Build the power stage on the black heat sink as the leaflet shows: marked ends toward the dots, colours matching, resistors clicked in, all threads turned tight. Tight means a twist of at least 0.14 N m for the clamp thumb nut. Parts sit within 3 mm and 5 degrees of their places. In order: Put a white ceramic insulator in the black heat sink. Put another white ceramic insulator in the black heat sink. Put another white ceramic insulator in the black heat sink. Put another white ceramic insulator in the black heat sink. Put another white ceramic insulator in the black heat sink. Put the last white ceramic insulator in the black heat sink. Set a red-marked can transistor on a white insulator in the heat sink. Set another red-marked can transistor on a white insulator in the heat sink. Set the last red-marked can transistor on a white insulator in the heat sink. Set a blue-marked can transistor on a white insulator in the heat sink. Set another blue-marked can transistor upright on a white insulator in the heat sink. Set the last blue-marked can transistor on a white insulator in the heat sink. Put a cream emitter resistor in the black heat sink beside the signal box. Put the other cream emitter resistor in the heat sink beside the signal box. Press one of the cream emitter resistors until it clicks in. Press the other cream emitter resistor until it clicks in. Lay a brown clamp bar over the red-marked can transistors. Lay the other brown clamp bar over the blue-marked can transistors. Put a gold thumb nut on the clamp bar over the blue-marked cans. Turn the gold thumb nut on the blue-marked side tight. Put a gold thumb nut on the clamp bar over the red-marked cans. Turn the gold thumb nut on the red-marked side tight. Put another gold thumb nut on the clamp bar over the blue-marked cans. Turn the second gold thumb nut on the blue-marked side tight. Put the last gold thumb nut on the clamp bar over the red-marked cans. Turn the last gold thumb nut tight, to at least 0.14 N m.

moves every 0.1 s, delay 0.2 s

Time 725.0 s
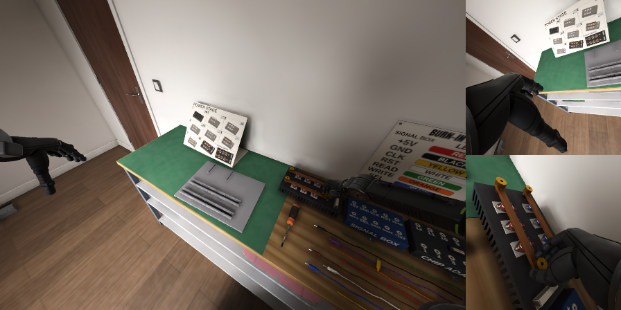C541 R605644352500600499498501600023t515522604i520558606m504558605r492536548l481535543e623563266 L406563311500600500513500401081t513510603i518411604m503410605r489410602l476412586e370543227

Ri500499500m500498500r500499503l501498503
Rt499500500r500500502
Rt499500500r500500502l501499502
Rt499502500i500499500r500500503l500500503
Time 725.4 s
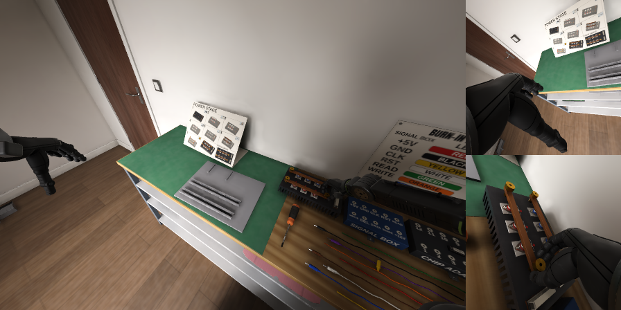C541 R605644352500600500493500600025t513521604i520558605m505558605r492533552l482532547e623563266 L406563311500600500513500401081t513510603i518411604m503410605r489410602l476412586e370543227

Rt499505500i500495500m500496500
hold
Rt500504500i500495500m500496500
Rt501500500i500495500m500496500
Rt500499500i500498500m500496500
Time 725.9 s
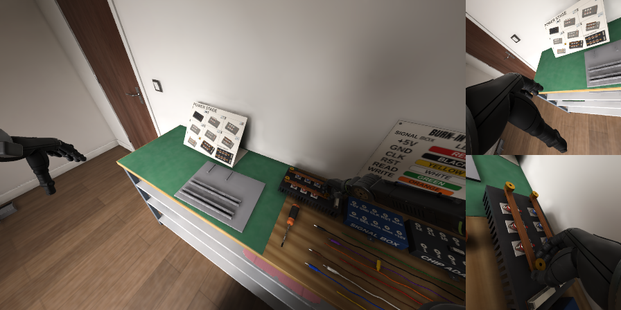C541 R605644352500600500493500600018t512524605i520554605m505555605r492534555l482532550e623563266 L406563311500600500513500401081t513510603i518411604m503410605r489410602l476412586e370543227

Ri500500499m500496500
Rt501509498i499496499m500498499
Rt502517495i499491497m500494497r500500498l501500498
hold
R500499499500501500500t502517494i498491497m500493497r500500497
R500499499500507500500i498491497l501500498
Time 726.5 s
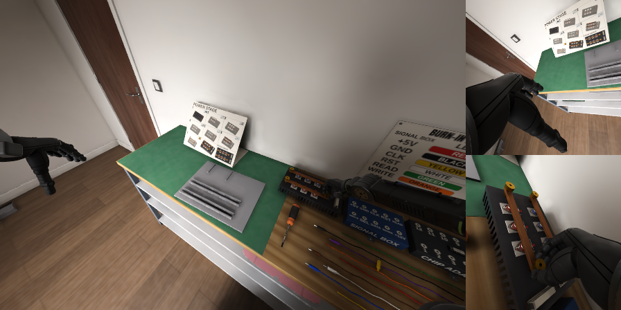C541 R605644352500600500493500600013t513526604i520552605m505552605r492534554l482532549e623563266 L406563311500600500513500401081t513510603i518411604m503410605r489410602l476412586e370543227

R500499499500516500500r500500498
R500499499500522500500r500500498l500500498
R500499499501525500500
R500499500501520500500r500500498l500500498
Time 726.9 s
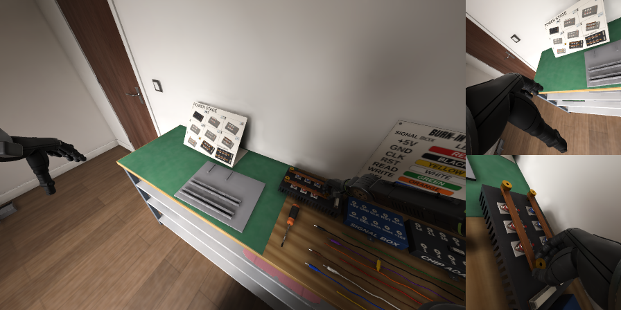C541 R605644352500600500504500600013t512527604i521551605m505552605r492533552l483532547e623564266 L406563311500600500513500401081t513510603i518411604m503410605r489410602l476412586e370543227

hold
Rt506517494i497491497m499491496r500500498l500501498
Rt507518494
R500499499t508520493i498489496m499491496r499501498
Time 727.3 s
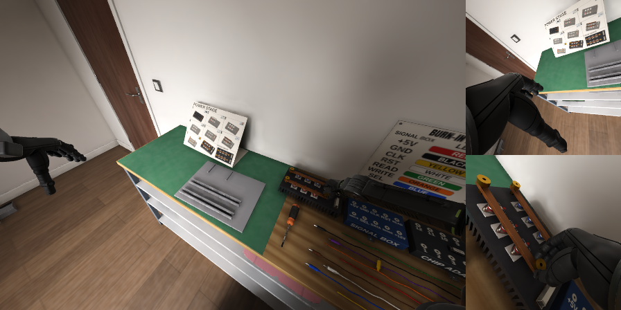C540 R605644352500600501524499597013t509526604i521551605m505552605r492533550l483532545e623565267 L406563311500600500513500401081t513510603i518411604m503410605r489410602l476412586e371543227

Rt508523491i498488495m500490495l500501499
R500499499500503500500t508524490i498487495
R500499499500510500500r500501499
R500499499500516500500t508524490l500501499
R500499499500520500500
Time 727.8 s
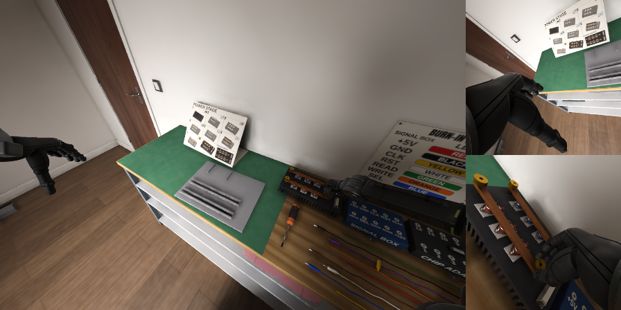C541 R605644352500600501526500597012t510527604i520551605m505551604r491534548l482534543e622565267 L406563311500600500513500401081t513510603i518411604m503410605r489410602l476412586e370543227

R500499499500519500500e496502509
R500499499500513500500t511523490r500501500
hold
hold
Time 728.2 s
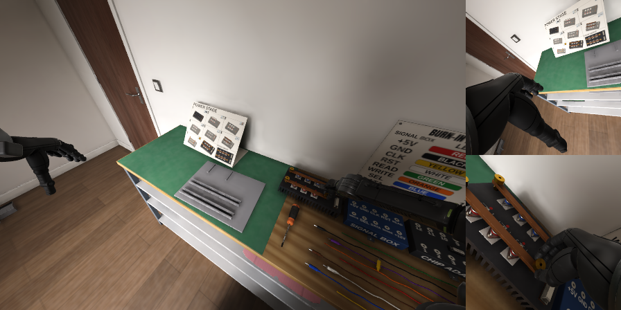C541 R605644352500600500545500589011t508527604i521550605m506552605r492535547l482535543e621566269 L406563311500600500513500401081t513510603i518411604m503410605r489410602l476412586e370543227

Rt513523490m499489495
hold
Rt512520493i497489496m499490496
Rt505509498i499495499m499496499
R499499499500498500500t499500500i500500499m500501500
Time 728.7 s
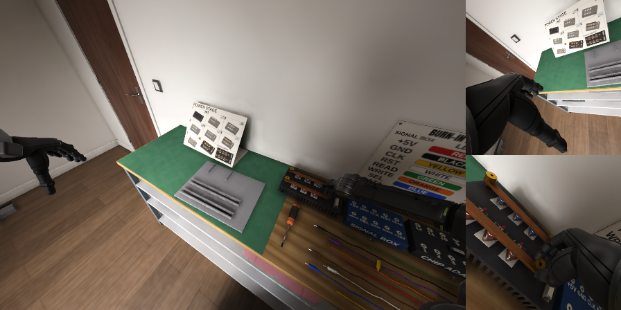C541 R605644352500600500548500588012t508527604i521551605m506552605r492536547l482535543e621566270 L406563311500600500513500401081t513510603i518411604m503410605r489410602l476412586e370543227

R499499499500491500500t500499500i500501500
R499499499500482500500t500499500i500502500m501502500
R500499499500469500500t501498500i500502500m500502500
R500500498499458500500t501496500i500505500m500505500
R500499499500458500500t503496500i499505500r500498502l500499501
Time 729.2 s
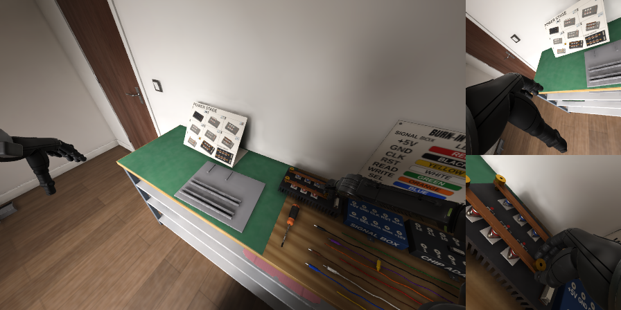C541 R605644352500600500531500595016t507525604i521553605m506554605r492536547l482535543e622564268 L406563311500600500513500401081t513510603i518411604m503410605r489410602l476412586e370543227

R501498500502471500500t504497500r500498505l500498504
R501498500502486500500r500499504l500499503
Rm499500500r500500503l501499505
R500499499r500500502
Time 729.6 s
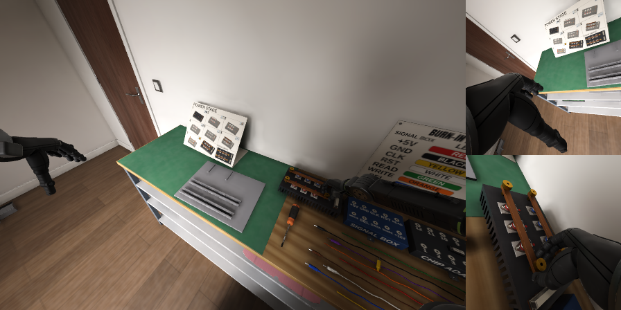C541 R605644352500600500494500600025t511521604i520558605m506558605r492534551l482533545e623563266 L406563311500600500513500401081t513510603i518411604m503410605r489410602l476412586e370543227

Rt501500500l500500503
Rr500500502
Ri500499500m500499500r500500503l500500502
Rt500503500i500495500m500496500
Rm500496500
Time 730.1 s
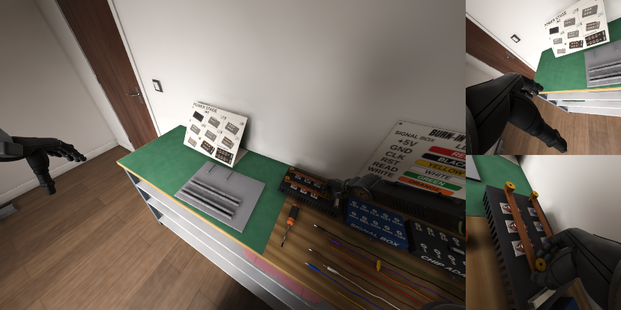C541 R605644352500600500493500600025t512521604i520558605m505558605r492534553l482533549e623563266 L406563311500600500513500401081t513510603i518411604m503410605r489410602l476412586e370543227

Rt500503501i500495500m500496500
Rt500503501i500495500m500496500
Rt500503500i499500500m500496500
Rt500505500m500495500
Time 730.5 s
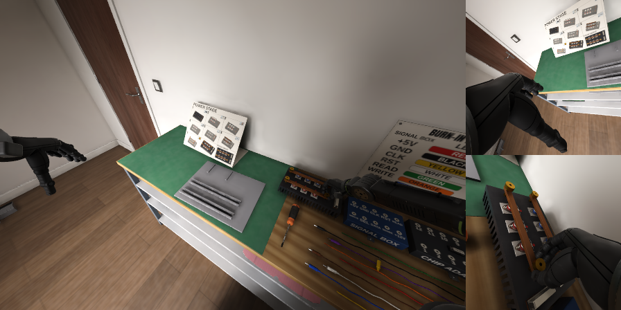C541 R605644352500600500493500600018t512524604i521553606m505554605r492534556l482533550e623563266 L406563311500600500513500401081t513510603i518411604m503410605r489410602l476412586e370543227

Rt501507498i499495499m500498499l500500499
Rt502515495i499490497m500494497r500500498l500500498
Rt502518493i498488496m500493496l501500498
Rt502517494m500492496r500500497l501500498
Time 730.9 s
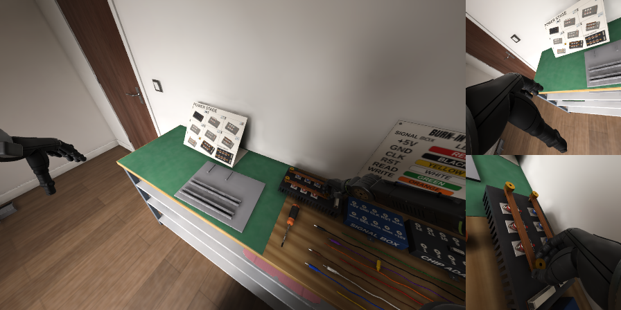C541 R605644352500600500493500600014t512526604i520552606m505552605r492534555l482533550e623563266 L406563311500600500513500401081t513510603i518411604m503410605r489410602l476412586e370543227

R500499499500507500500t502517494l501500498
R500499499500516500500r500500498
R500499499500523500500r500500498l500500498
R500499499501525500500
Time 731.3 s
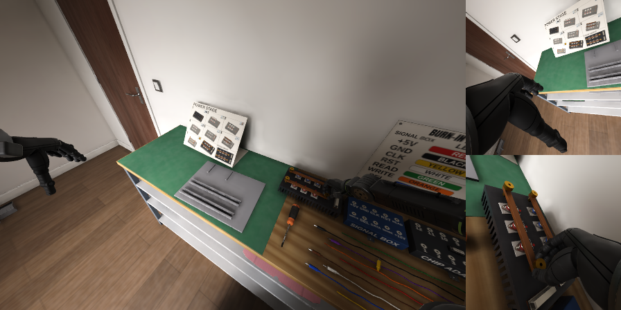C541 R605644352500600500500500600013t512526604i520551605m505552605r492534552l483533547e623563266 L406563311500600500513500401081t513510603i518411604m503410605r489410602l476412586e370543227

R501499499501520500500r500500498l500500498
hold
Rt507517495r500500498l500501498
Rt507518494i499489497m499491497r500501498
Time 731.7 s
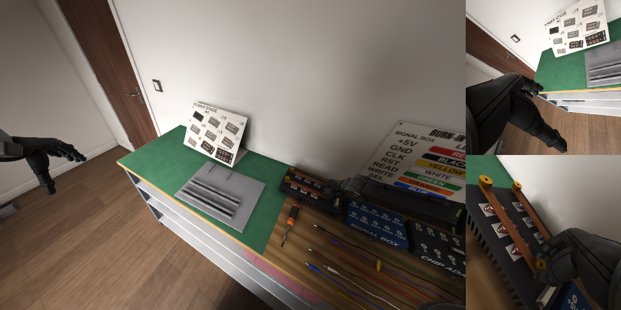C541 R605644352500600501524500597013t509527604i520551605m505552605r492533550l482533545e623564267 L406563311500600500513500401081t513510603i518411604m503410605r489410602l476412586e371543227

Rt507521492i498488496m499490496
Rt507523490i498487495m499489495l500501499
R500499499500503500500t508525490i497486495r499501499
R500499499500510500500
R500499499500516500500t508524490
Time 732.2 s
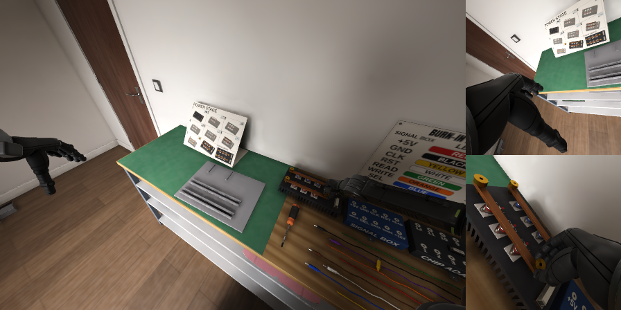C541 R605644352500600501525499597012t510527604i521551605m505551605r492534548l482534544e623564267 L406563311500600500513500401081t513510603i518411604m503410605r489410602l476412586e370543227

R500499499500520500500
R500499499500519500500
R499499500500513500500
R499499500t510524490i496485494m500491496r500501499
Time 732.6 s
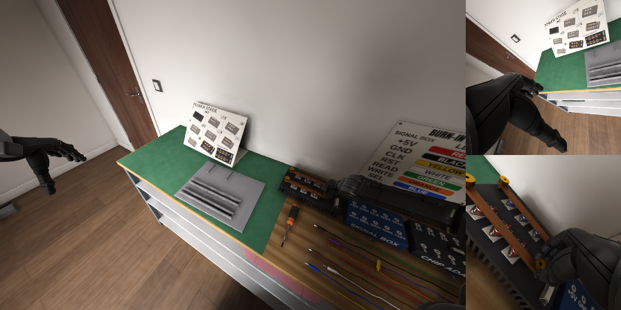C541 R605644352500600500541500591011t509527604i521551606m504550604r491535548l482535543e622566268 L406563311500600500513500401081t513510603i518411604m503410605r489410602l476412586e370543227

hold
hold
Rt512524490m500492497
Rt511521492i497487495m500494497
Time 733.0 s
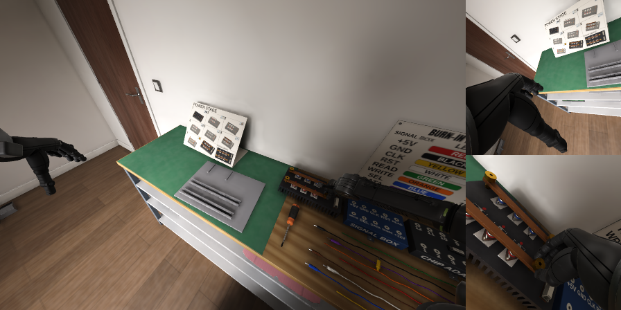C540 R605644352500600500549500587011t508527604i521551606m504550604r491536547l482535543e621566269 L406563311500600500513500401081t513510603i518411604m503410605r489410602l476412586e370543227

Rt505509498i499494498m500497499
Rt500499500i500501500m500500499
Rt500499500m500501500
Rt500499500i500502500m500502500
Rt501499500i500502500m500502500
Rt501496500i500505500m500505500r500500501
Rt504490500i499510500m501512501r500498502l500499503
Rt505484500i499514500m501518501r500498505
R500499499t504483500i499516499m501519500r500499503l501498503
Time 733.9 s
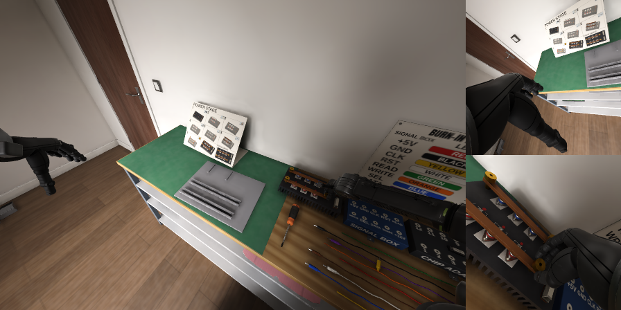C541 R605644352500600500549500587020t508523604i521556606m504554604r491536547l482535543e621566269 L406563311500600500513500401081t513510603i518411604m503410605r489410602l476412586e370543227

Rt502486500i500514499m501515500r500500503l500499504
Rm500507500r500500502
Rm500503500
Rr500500502
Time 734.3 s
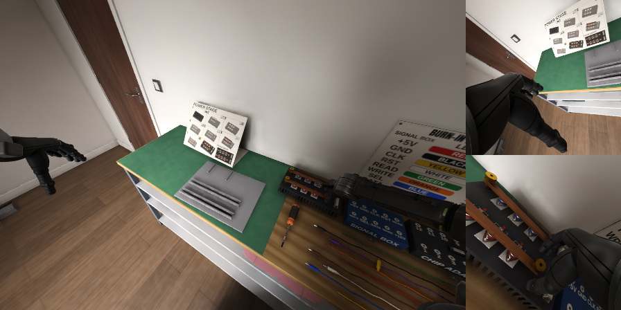C541 R605644352500600500549500587057t512505604i520574605m505575605r492534552l482533548e621566269 L406563311500600500513500401081t513510603i518411604m503410605r489410602l476412586e370543227

Rl501500501
Rr500500502
hold
R500495499
R500491498r500500501
R498483496
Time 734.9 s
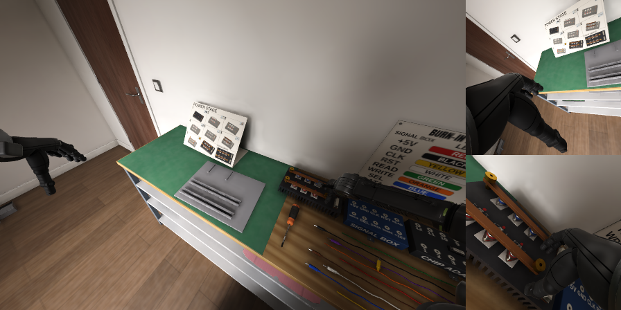C541 R605644352500600500549500587062t512502604i520576605m505577605r492534555l482533550e621566269 L406563311500600500513500401081t513510603i518411604m503410605r489410602l476412586e370543227

R496476493
R492467486
R486460478
R483455471
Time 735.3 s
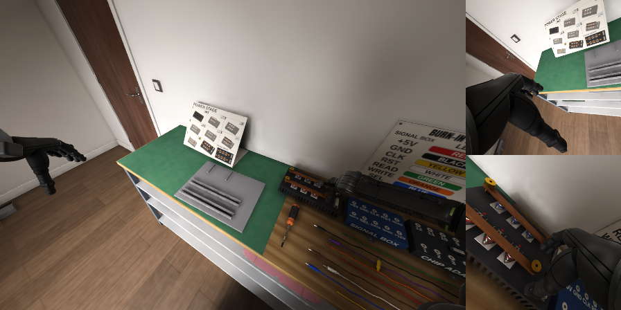C541 R604638351500600501549500587062t512502604i520576605m505577605r492534556l482533550e623563266 L406563311500600500513500401081t513510603i518411604m503410605r489410602l476412586e370543227

R481454468
R483460471
R486468476
R491480485
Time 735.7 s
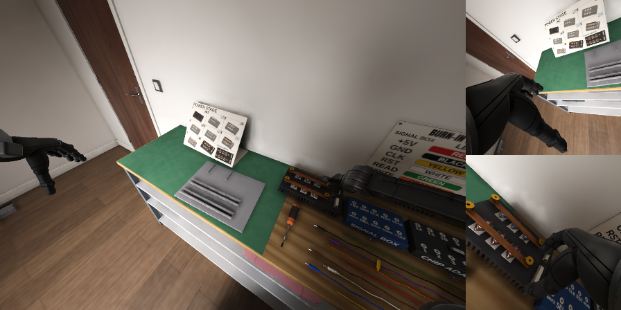C540 R598624342500600501549499587062t512502604i520576605m505577605r492534556l482533550e626557259 L406563311500600500513500401081t513510603i518411604m503410605r489410602l476412586e370543227

R496489492
hold
hold
hold
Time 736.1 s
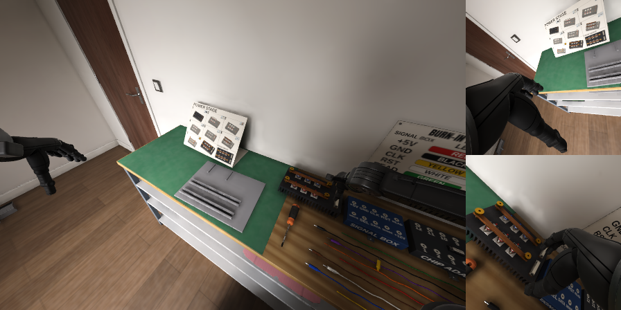C540 R596617338500600501549499587062t512502604i520576605m505577605r492534556l482533550e627555256 L406563311500600500513499401081t513510603i518411604m503410605r489410602l476412586e371543227

hold
hold
hold
R500500499
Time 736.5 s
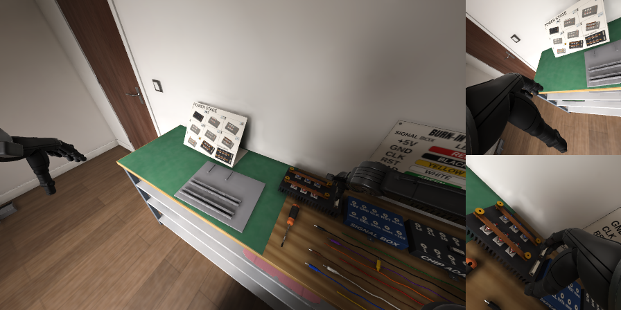C540 R595617338500600500549500587062t512502604i520576605m505577605r492534556l482533550e627554256 L406563311500600500513500401081t513510603i518411604m503410605r489410602l476412586e370543227

hold
hold
hold
hold
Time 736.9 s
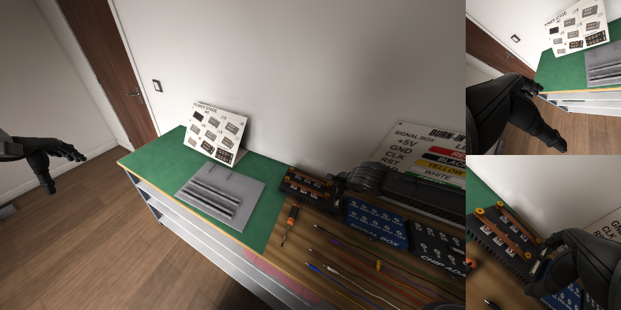C540 R595617338500600500549500587062t512502604i520576605m505577605r492534556l482533550e627555256 L406563311500600500513500401081t513510603i518411604m503410605r489410602l476412586e370543227

done
